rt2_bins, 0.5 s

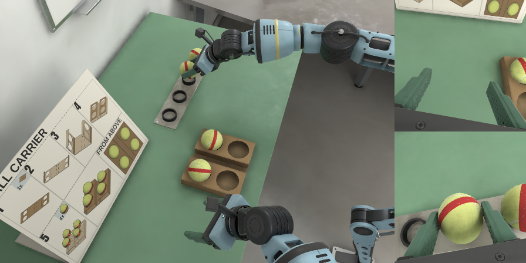R 849 -318 61, 70 -6 -71, -9 -100 0, 59. L 662 239 131, 69 -17 -71, -26 -97 -2, 79. Base. Camera 581 549 904, 16 -58 -80, -97 -26 -1

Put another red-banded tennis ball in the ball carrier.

0 122 139 173 128 128 130 127 128 128 128 128 128 128 72 128 128 128
